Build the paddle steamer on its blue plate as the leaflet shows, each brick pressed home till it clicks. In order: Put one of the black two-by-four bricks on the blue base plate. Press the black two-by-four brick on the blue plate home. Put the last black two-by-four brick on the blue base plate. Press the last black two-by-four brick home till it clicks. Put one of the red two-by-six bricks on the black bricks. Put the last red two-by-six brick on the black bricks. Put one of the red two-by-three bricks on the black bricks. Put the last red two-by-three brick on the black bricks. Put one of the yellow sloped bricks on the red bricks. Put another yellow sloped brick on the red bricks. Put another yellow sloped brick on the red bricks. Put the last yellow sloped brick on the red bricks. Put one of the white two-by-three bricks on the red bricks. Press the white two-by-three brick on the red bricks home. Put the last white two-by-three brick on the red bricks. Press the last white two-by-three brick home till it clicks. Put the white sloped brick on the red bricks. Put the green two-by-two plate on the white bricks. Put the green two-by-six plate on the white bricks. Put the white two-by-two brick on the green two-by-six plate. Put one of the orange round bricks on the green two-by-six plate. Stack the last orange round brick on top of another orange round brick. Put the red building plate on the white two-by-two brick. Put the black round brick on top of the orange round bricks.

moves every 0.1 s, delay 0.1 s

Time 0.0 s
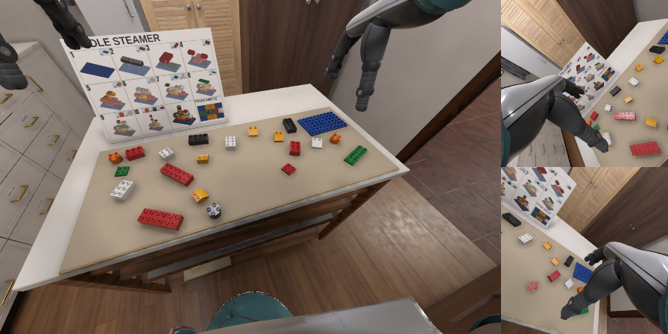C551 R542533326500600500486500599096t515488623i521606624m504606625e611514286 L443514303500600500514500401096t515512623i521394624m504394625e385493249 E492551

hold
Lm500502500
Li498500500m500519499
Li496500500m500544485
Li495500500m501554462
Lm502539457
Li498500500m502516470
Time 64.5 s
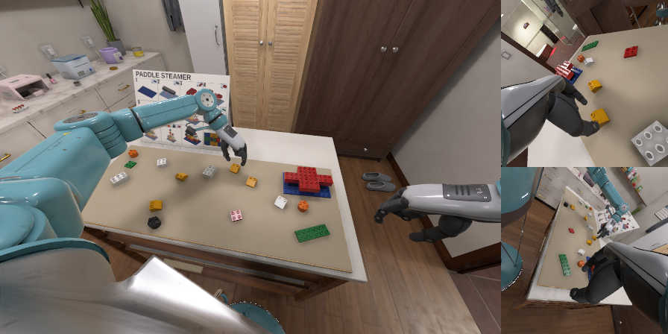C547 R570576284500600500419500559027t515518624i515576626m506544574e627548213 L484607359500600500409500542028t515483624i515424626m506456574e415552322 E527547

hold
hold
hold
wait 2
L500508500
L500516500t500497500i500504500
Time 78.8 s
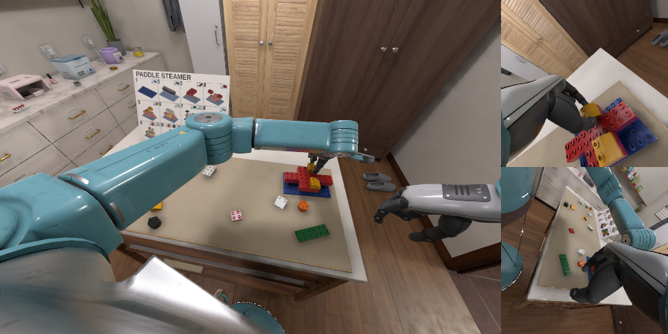C547 R570576284500600500419500559027t515518624i515576626m506544574e627549213 L553603349499600501492501400014t516473624i516432625m507455562e478552321 E527547

L499510494t503481494
hold
hold
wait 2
L500504498t502491498i501513497
L500501500t500501500i500501500
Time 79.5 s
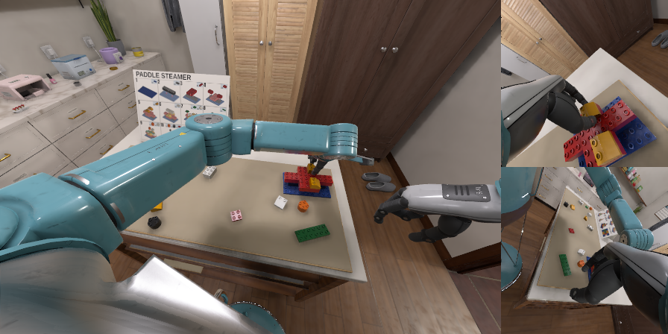C547 R570576284500600500419500559027t515518624i515576626m506544574e627549214 L553603348499600501492501400014t516471623i516431626m507455562e478552321 E527547

L500501500i500499500
L499499500t500501500i500498500
L497491500499501500500t500501500i500498500
L492482501499504500500t500502500i500498500e488488508
L475481501500512500500t500507500i500495500m500501504e465489516
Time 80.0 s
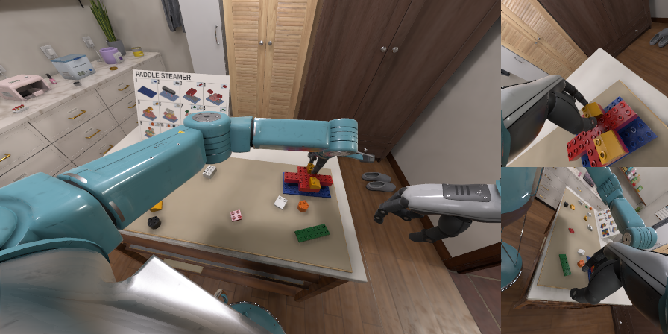C547 R570576284500600500419500559027t515518624i515576626m506544574e627548213 L552601348498600500490499400018t516474624i516428626m507455562e477551322 E527547

L456486501500520500500t500508501i500496500m500502507e439492521
L444494501499525500500i500498500m500501508
L440500501499527500500m499500506
L440504500499528500500m499500505
L440505500499528500500
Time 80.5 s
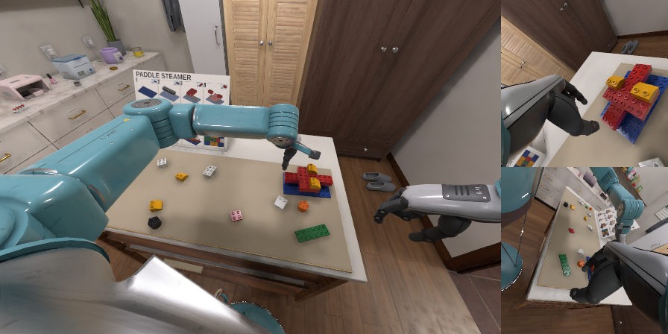C547 R570576284500600500419500559027t515518624i515576626m506544574e627549213 L527596348499600500452500412027t515482625i516424626m506456572e446548330 E527547

L440505501499528500500e425491484
L440505501499528500500
L440505501500528500500
L440505501500528500500
L439505501499528500500
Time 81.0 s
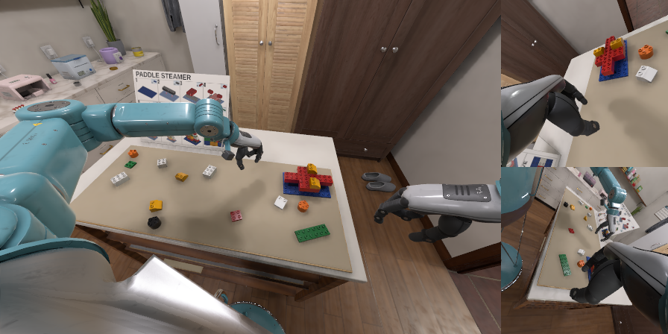C547 R570576284500600500419500559027t515518624i515576626m506544574e627549213 L492599348499600501412500452027t515482625i516424626m506457574e401544316 E527547

L439505501499528500500
L440505502499528500500
L440505502499528500500
L440505502499528500500
L440506501499528500500
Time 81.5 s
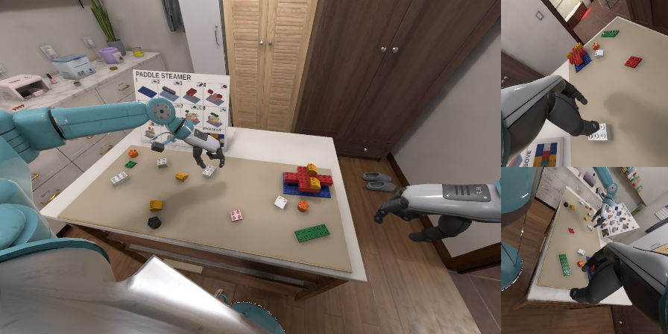C547 R570576284500600500419500559027t515518624i515576626m506544574e627549213 L460601349500600501400500502027t515482625i516424626m506457574e386541302 E527547

L442507501499527500500
L447508501499525500500
L460511501500519501500
L475513501500512501500
L488510500
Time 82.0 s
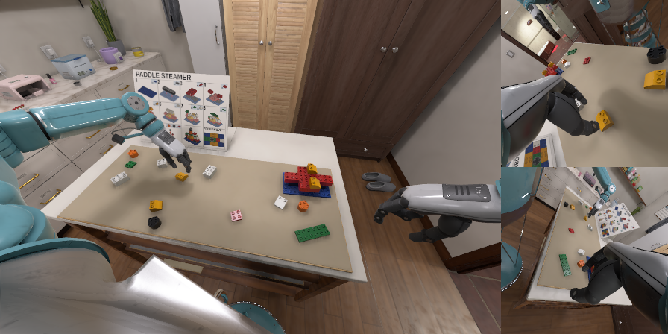C547 R570576284500600500419500559027t515518624i515576626m506544574e627549213 L437606349500600501408500538027t515482625i516424626m506457574e385541300 E527547

hold
hold
hold
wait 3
L500508501500501500500
L500516501t500496500i500504500
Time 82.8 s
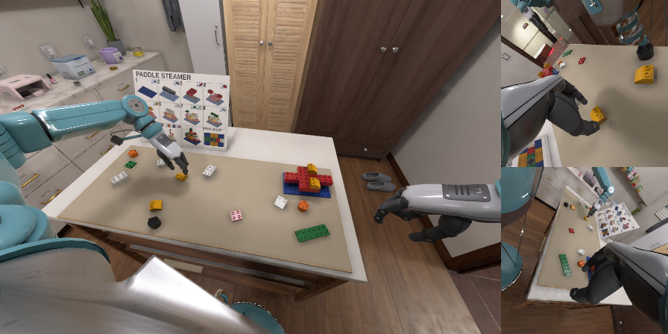C547 R570576284500600500419500559027t515518624i515576626m506544574e627549213 L435607349500600500408500540027t515482625i516424626m506457574e385541301 E527547

L500517500t500494500i500506500
L500512500t500494500i500506500
L500506500t499495500i499506500
L500502500t499495500i499506500
Lt500495500i500507500
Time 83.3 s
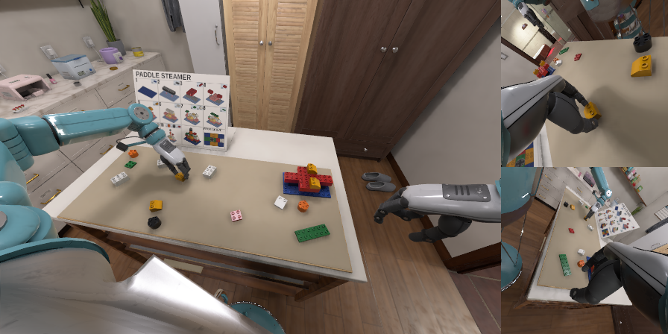C547 R570576284500600500419500559027t515518624i515576626m506544574e627549213 L435614349500600500409500541017t515475625i515431626m506457574e386543302 E527547

Lt501495498i501507498
Lt501487496i502514495m500500498
L500499500t502479493i503521492m500500497
L503490499500498500500t502477493i503521493m500500497
L509480499500495500500m500500497
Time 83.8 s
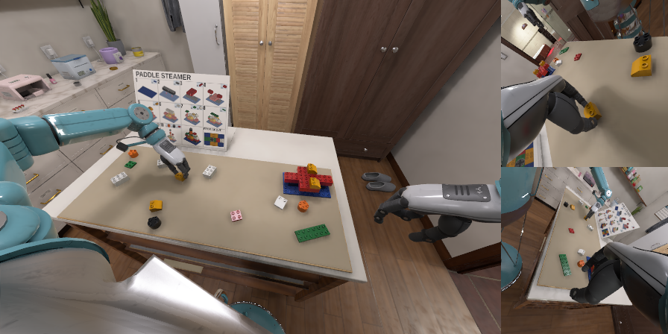C547 R570576284500600500419500559027t515518624i515576626m506544574e627549213 L435612349500600500408500540014t515474624i515434625m506457571e386543301 E527547

L526478496500486500500m500500497
L544481494500477500500m500500497
L554486492500472500500
L558491492500470499500m500500497
L557494492500471499500e508501510
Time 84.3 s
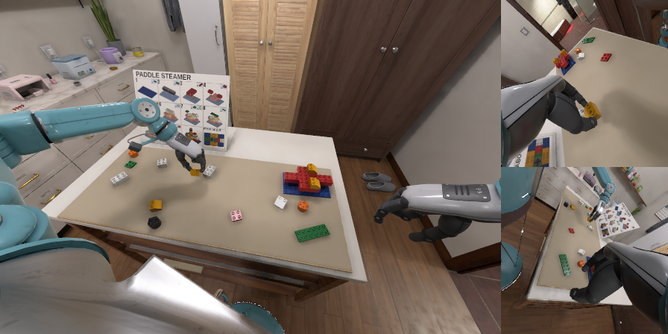C547 R570576284500600500419500559027t515518624i515576626m506544574e627549214 L458604346499600500400499500014t515474624i515433625m506457567e385541300 E527547

L555495492500473499500m500500497e512501515
L554495492500473499500
L554496492500473499500m500499498
L555496492501473499500
L558496492501471500500
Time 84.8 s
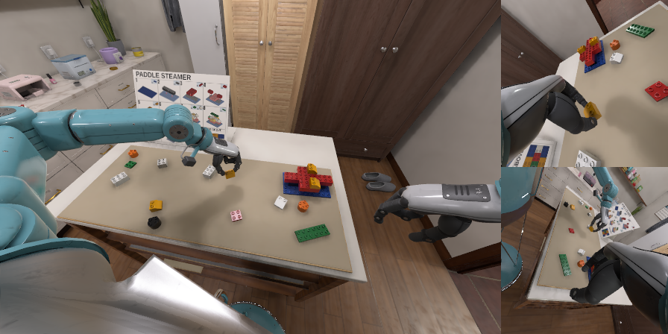C547 R570576284500600500419500559027t515518624i515576626m506544574e627549213 L487601342499600500412499452015t515474624i515433625m506456563e396544312 E527547

L560495491500469499500
L561494492501469499500
L561495492501469500500
L561496491500469500500
L560497491500469500500
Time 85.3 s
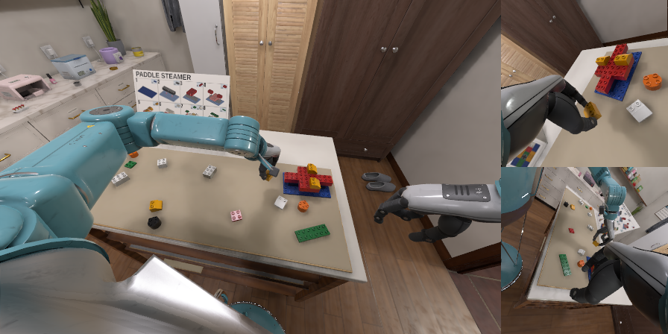C547 R570576284500600500419500559027t515518624i515576626m506544574e627548214 L520598337500600499451499413015t515474624i515433625m506456563e435552328 E527547

L558498491501470500500
L550502492501475500500e574503490
L535507494500482501500
L520509496500490501500
hold
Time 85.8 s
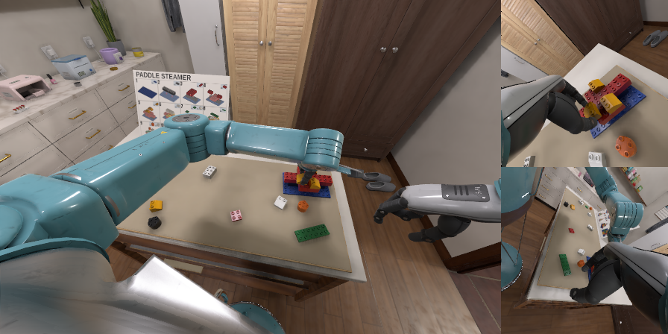C547 R570576284500600500419500559027t515518624i515576626m506544574e627549214 L541600334499600499488499401015t515474624i515433625m506456563e465555326 E527547

hold
hold
hold
hold
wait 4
L503501500500499501500
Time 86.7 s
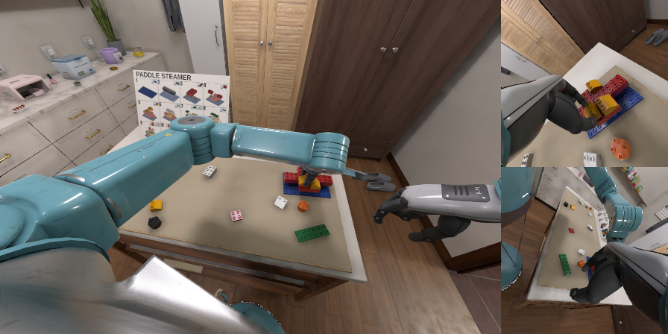C547 R570576284500600500419500559027t515518624i515576626m506544574e627549213 L542601334499600500489500401015t515474624i515433625m506456563e468555325 E527547

L505502500500499502500
L504502499
L502502500
L500504500
L500506500
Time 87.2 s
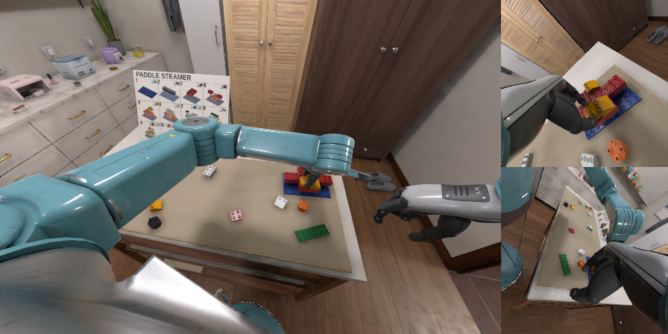C547 R570576284500600500419500559027t515518624i515576626m506544574e627549213 L544602334498600500490500401015t515474624i515433625m506456563e470556324 E527547

hold
L500502500
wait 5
L500504501
L499505503
L499508504
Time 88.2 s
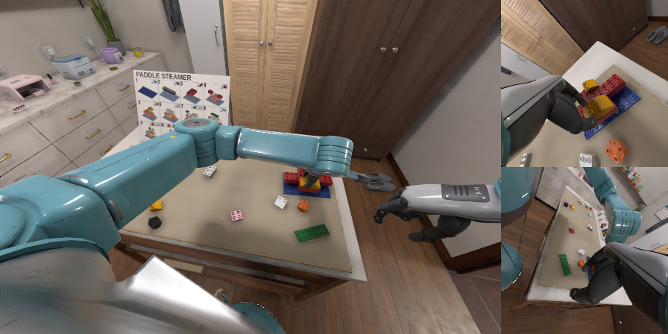C547 R570576284500600500419500559027t515518624i515576626m506544574e627549214 L544603334498600500490500401015t515474624i515434625m506456563e470556324 E527547

L499510505
L499509504500499501500
hold
hold
hold
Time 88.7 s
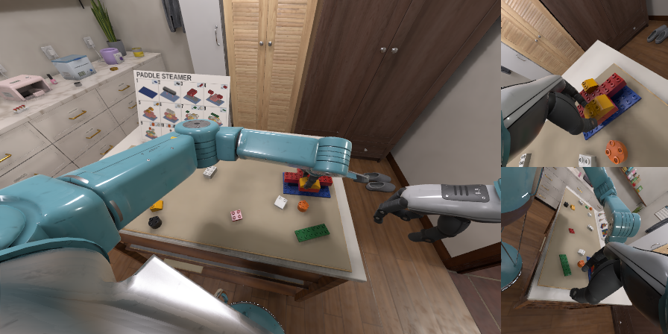C547 R570576284500600500419500559027t515518624i515576626m506544574e627549214 L544604335498600500490499400015t515476624i515435625m506456563e471557324 E527547

hold
L499504502t501488498i501509498
L500501501t499500500i500501500
L501501501t500501500i500499500
L499500500500501500500t500501500i500499500
L493492499500504500500t500501500i500498500
L485485498500510500500t500502500i500497500
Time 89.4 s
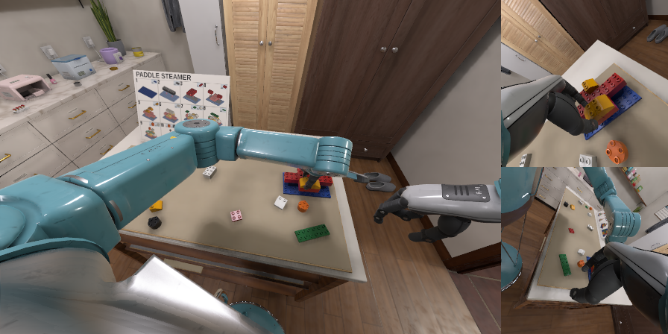C547 R570576284500600500419500559027t515518624i515576626m506544574e627549213 L543603334497600499489499401019t515478624i515433625m506456563e470557323 E527547

L469486497500520500500t500505500i500492500m500501504e455490515
L455493495500529500500t500504500m500501507e433491515
L448498494499533500500m500501507e421493508
L447501493499534500500i500498500m500500506e418493498
L447503492499535500500e418491489
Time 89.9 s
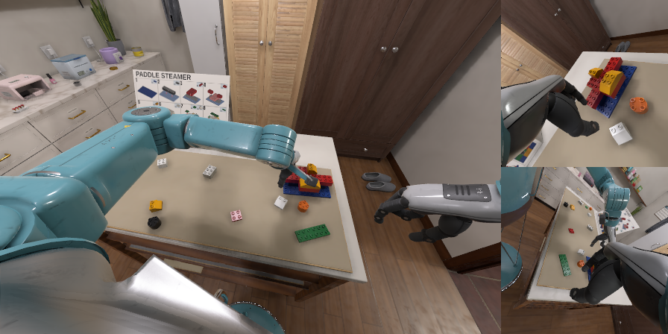C547 R570576284500600500419500559027t515518624i515576626m506544574e627549213 L523598332498600501446500416027t515483624i515425625m506457570e444552329 E527547

L447504493499535500500m500499503e420488480
L446504493499535500500
L447503493499535500500m500500501
L449503493499533500500
L451503494499532500500
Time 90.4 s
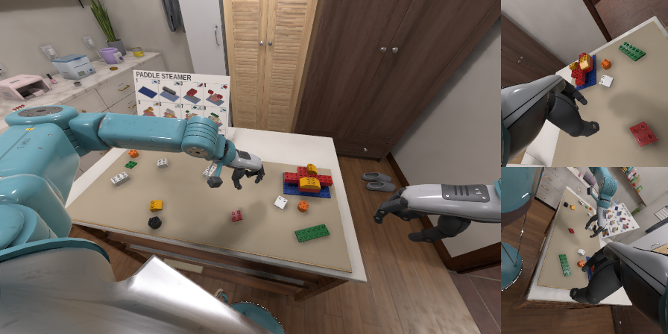C547 R570576284500600500419500559027t515518624i515576626m506544574e627549213 L492600327499600502405499470028t515483624i515424625m506456574e398545314 E527547

L452503495499532500500
L452503496499531500500
L451503495499532500500
L449503494499534501500
L448503494499535501500
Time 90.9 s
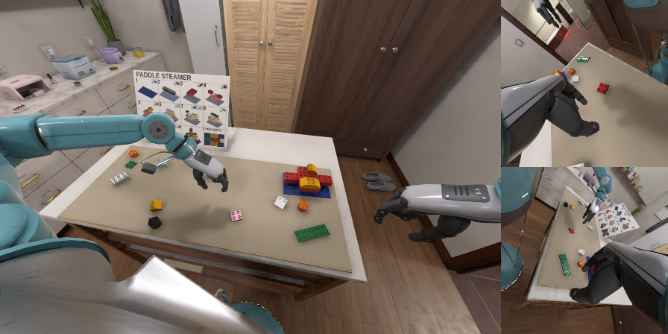C547 R570576284500600500419500559027t515518624i515576626m506544574e627549213 L469602325500600502403499523028t515483624i515424625m506457574e385540301 E527547

L447503494498535500500
L447503494498535500500
L447503493499535501500
L447504493499535502500
L448505494499534502500
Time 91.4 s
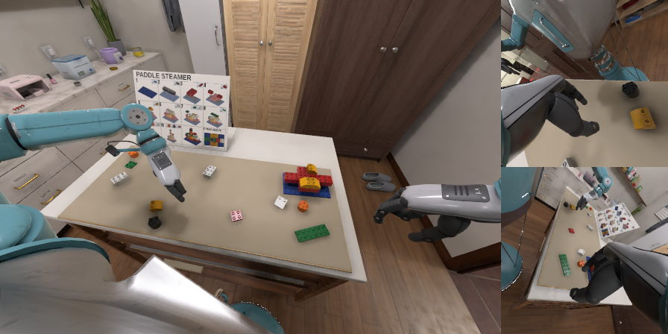C547 R570576284500600500419500559027t515518624i515576626m506544574e627549213 L438603320501600501441500581028t515483624i515424625m506457574e379538293 E527547

L456509495499529501500
L467512496499521501500
L480511498500512501500
L492505499500505501500
hold
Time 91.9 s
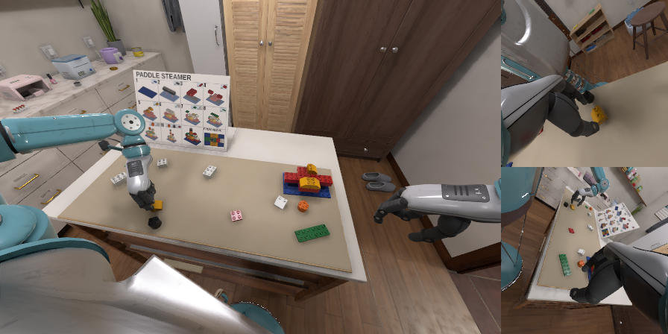C547 R570576284500600500419500559027t515518624i515576626m506544574e627549213 L423608318501600500470500595028t515483624i515424625m506457574e379537291 E527547

hold
hold
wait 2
L500509500
L500517500t501497500i500502500
L500517500t501494500i500504500
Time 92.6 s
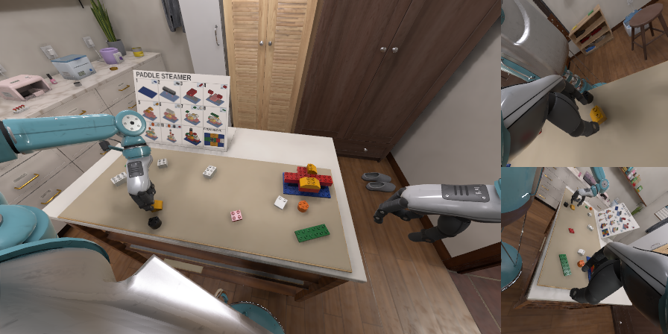C547 R570576284500600500419500559027t515518624i515576626m506544574e627549214 L423609318500600500470500596028t515483624i515424625m506457574e379538292 E527547

L500512500t500495500i500504500
L500506500t500495500i500504500
Lt500496500i500504500
Lt500496500i500504500
Lt500495500i500504500
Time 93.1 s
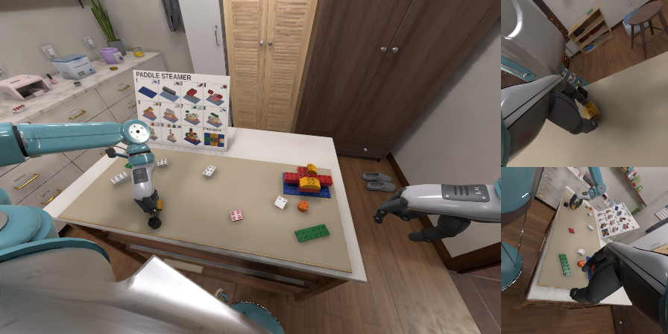C547 R570576284500600500419500559027t515518624i515576626m506544574e627549213 L423614318500600500470500596018t515476625i515429625m506457574e380539293 E527547

Lt500499500i499500500
L501498500t501492498i501508498m500500499
L504489501500497500500t501484495i502516495m500500497
L510479503500493500500t502479493i503522493
L526478507500483500500m500500497
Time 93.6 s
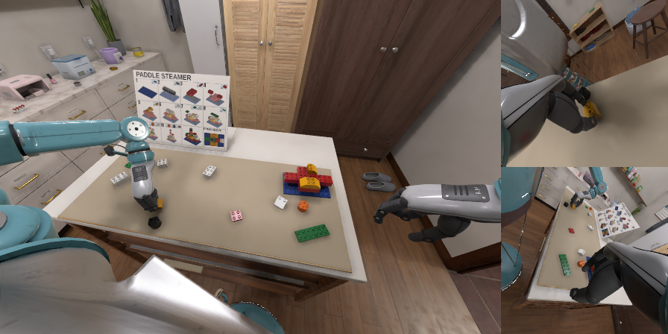C547 R570576284500600500419500559027t515518624i515576626m506544574e627549213 L424611319500600500467500594014t516473624i515432625m506457572e379538293 E527547

L542483510500472500500t501479494m500500497
L551488513500466500500m500500497
L553492514500465499500m500500497
L554495514500465499500
L553496513500465499500m500500497
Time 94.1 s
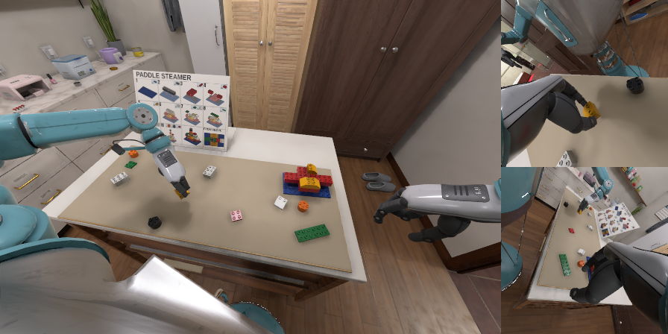C547 R570576284500600500419500559027t515518624i515576626m506544574e627549214 L451603326499600500419499559014t515473624i515432625m506457567e383540297 E527547

L553497514500465499500
L554497514501465499500m500500497e513503517
L554497514501465499500e517503520
L554495514501465499500e521503523
L553496512500466499500m500499499
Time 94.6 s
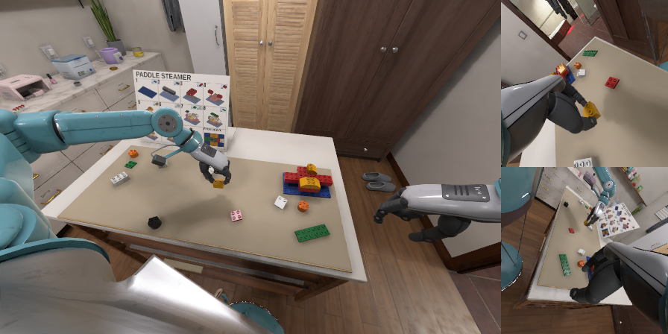C547 R570576284500600500419500559027t515518624i515576626m506544574e627549213 L476602332499600500400499505014t515473624i515432625m506456564e388541305 E527547

L552496513501467499500
L553497513501466499500
L554496514501465499500
L555496514501465499500
L555496514502464499500
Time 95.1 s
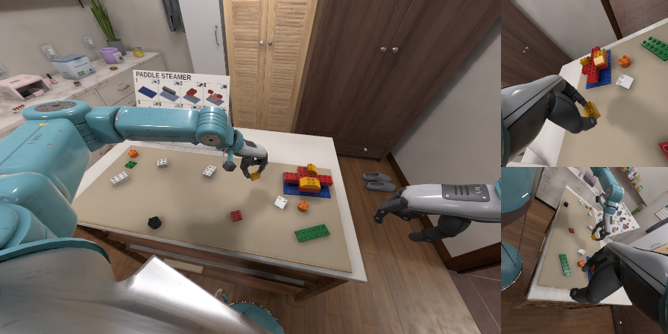C547 R570576284500600500419500559027t515518624i515576626m506544574e627549214 L505600340499600498416499445014t515473624i515432625m506456563e409545321 E527547

L554496514502464500500e573507520
L554496515501465500500e578503513
L554498515501465500500e580503504
L553500513501466500500e580503495
L542504510502473501500
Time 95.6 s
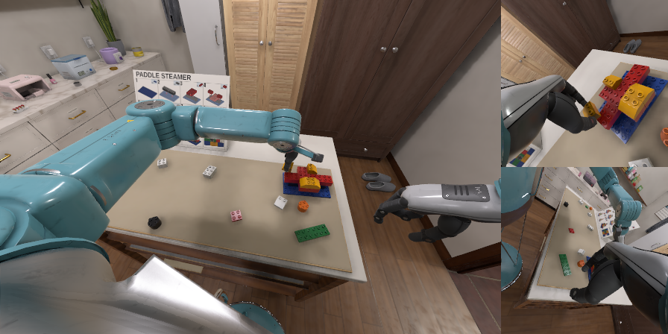C547 R570576284500600500419500559027t515518624i515576626m506544574e627549213 L536598348500600498473499404014t515473624i515432625m506456563e456549329 E527547

L529508507502482501500
L514508504501491500500
hold
hold
L500500500501500500500
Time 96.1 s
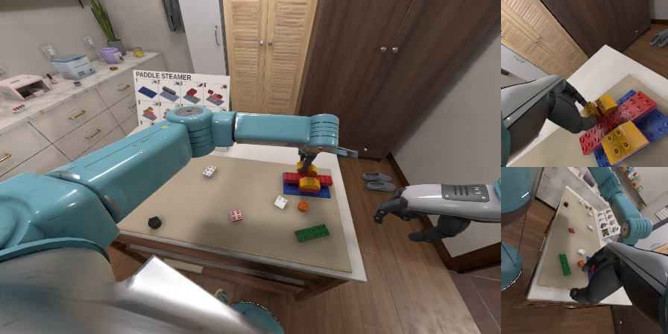C547 R570576284500600500419500559027t515518624i515576626m506544574e627549213 L544601350500600500489500401014t515473624i515432625m506456563e468551326 E527547

hold
hold
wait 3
L502501499
L504502498
L504503499
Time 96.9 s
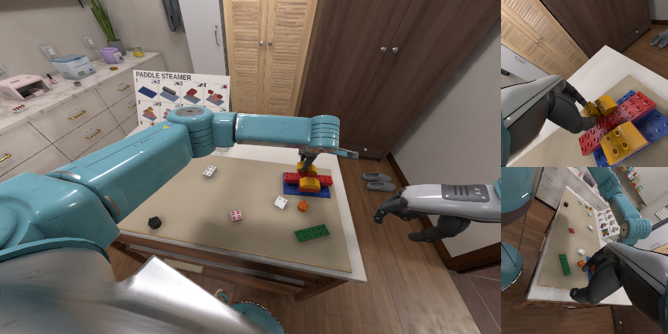C547 R570576284500600500419500559027t515518624i515576626m506544574e627549213 L545601350500600500489500401014t515473624i515432625m506456563e468551326 E527547

L502504500
L501505499
L500505499
L500503500
L500502500
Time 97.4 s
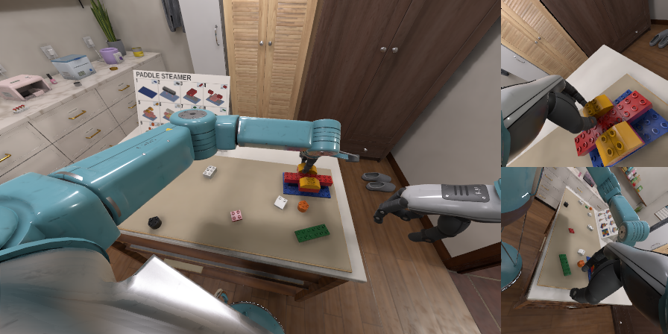C547 R570576284500600500419500559027t515518624i515576626m506544574e627549214 L546603349500600500490500401014t515473624i515432625m506456563e469552325 E527547

L500502500500500501500
hold
hold
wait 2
L500504498
L500506497499500500500
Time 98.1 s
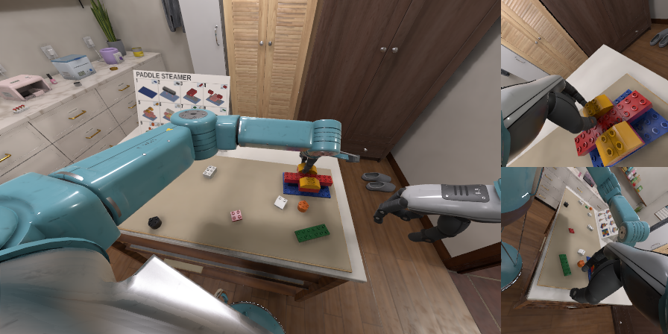C547 R570576284500600500419500559027t515518624i515576626m506544574e627549214 L546603349499600500490500401014t515473624i515432625m506456563e470552325 E527547

L499509495
L499511494
L499511494
Lt502483494m500499500
L499509496498501501500
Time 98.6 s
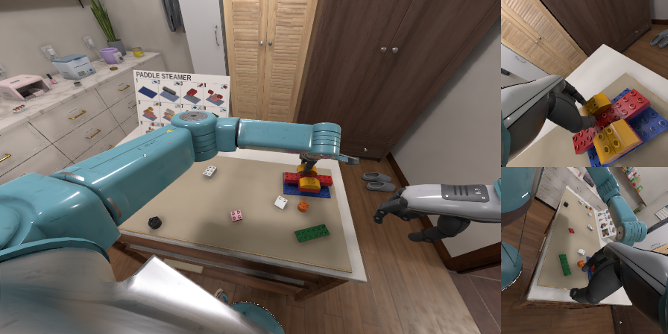C547 R570576284500600500419500559027t515518624i515576626m506544574e627549214 L546604349500600501490501401013t515470623i515429625m506455563e469553325 E527547

hold
L499508496
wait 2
L500504498t501492498i502512498
L500501500t500499500i500501500
L500501500t500501500i500499500
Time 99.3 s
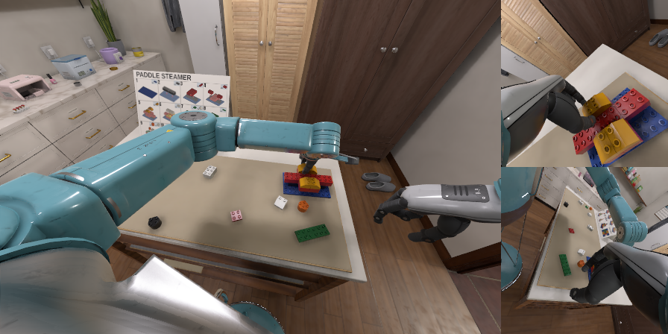C547 R570576284500600500419500559027t515518624i515576626m506544574e627549213 L546604349500600500489500401014t515471623i515429625m506455563e469553325 E527547

L500499500t500501500i500498500
L499489500t500502500i500498500
L494477500t500502500i500498500
L477473500500502500500t500508500i500496500m500501504e476485510
L457477500500505500500t500507501i500499500m500502507e455487514
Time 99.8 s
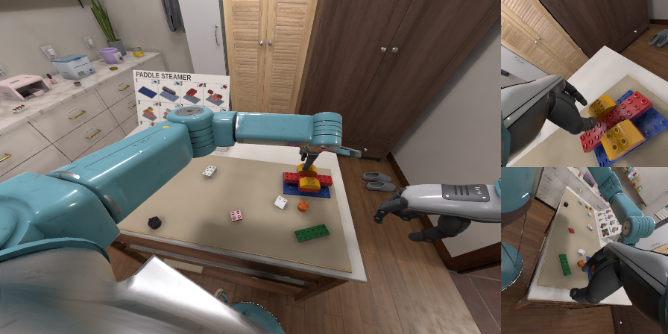C547 R570576284500600500419500559027t515518624i515576626m506544574e626549214 L541596349499600500488499401020t515475623i515424625m506455564e465549327 E527547

L443487500500506500500t500511501i500494500m500502508e440493512
L438497500500506500500t500512501i500491500m500500506e434498506
L437503499499506501500i501493500m500500504e432500499
L436505499499507501500e431498492
L435505499499507501500
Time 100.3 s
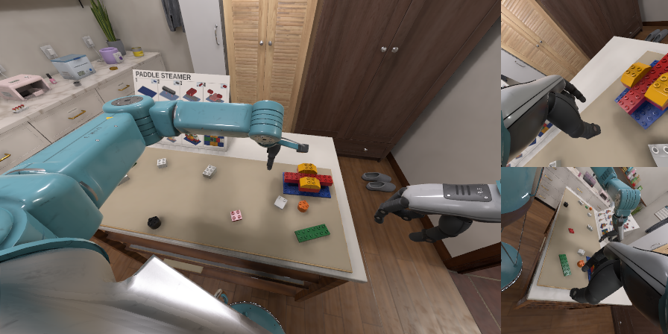C547 R570576284500600500419500559027t515518624i515576626m506544574e627548213 L509593348500600500476500403038t514489625i515416625m506457573e430546328 E527547

L435506499500506500500t501501500m500500501
L437506499500506500500
L437505499499507501500
L437505499499507501500
L437505499500506500500
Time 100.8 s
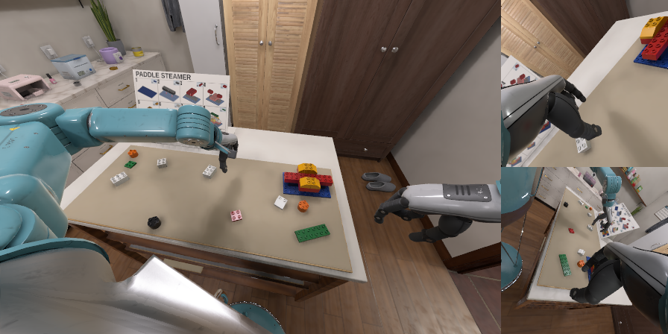C547 R570576284500600500419500559027t515518624i515576626m506544574e627548213 L478596347499600500465500406039t515490625i515416625m506457574e400544315 E527547

L436505499500506500500
L436505500500506500500
L437505500500506500500
L437505499499506500500e477482449
L436505499499506500500e483486452
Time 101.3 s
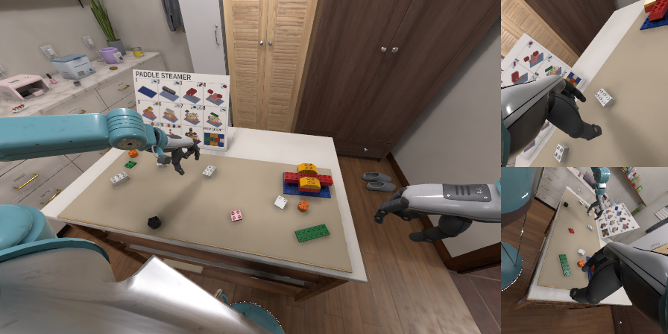C547 R570576284500600500419500559027t515518624i515576626m506544574e627549213 L444599347499600500454500411039t515490625i516416625m506457574e376535286 E527547

L436505500500507500500
L437506500500507501500
L437505500500507501500
L437505499500507500500e496503478
L437505499500507500500e496514481
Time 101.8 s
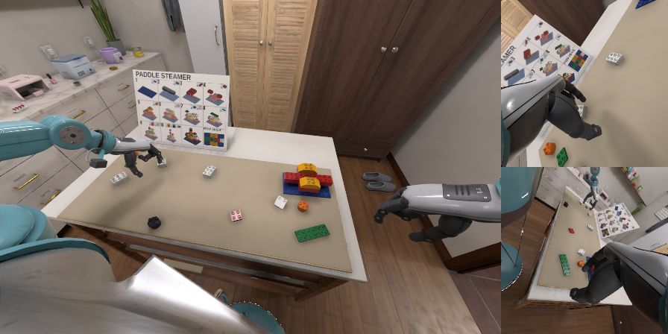C547 R570576284500600500419500559027t515518624i515576626m506544574e627549213 L410601346499600500444499417039t515490625i516416625m506457574e371528266 E527547

L439507499500507500500
L444509499500506500500
L458511499500505500500
L473513500500503501500
L488509500
